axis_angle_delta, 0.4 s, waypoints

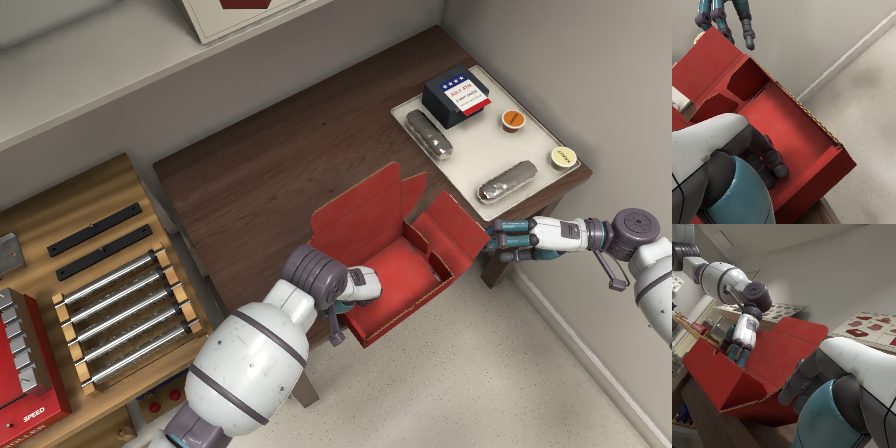R 474 -385 803, 45 60 -67, 39 54 74, 61, tips 22 17 153, 30 98 155, 6 99 155. L 546 -50 787, 14 27 -95, 3 96 28, 64, tips 21 -17 153, 29 -103 156, 5 -99 154. Base. Camera 263 86 1754, 42 -20 -89, -51 -86 -5

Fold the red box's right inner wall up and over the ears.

right position: 2.1 6.2 3.3; rotation: -0.47 0.38 0.80 3.9; gripper: 6.2; thumb: 0.0 0.0 0.0; index: 0.0 0.2 0.0; middle: 0.0 0.0 0.0
left position: -0.2 0.1 -1.2; rotation: 1.00 -0.07 0.05 1.2; gripper: 7.2; thumb: 0.0 0.0 0.0; index: 0.2 -1.5 -0.2; middle: 0.0 0.0 0.0
base: 0.0 0.0 0.0
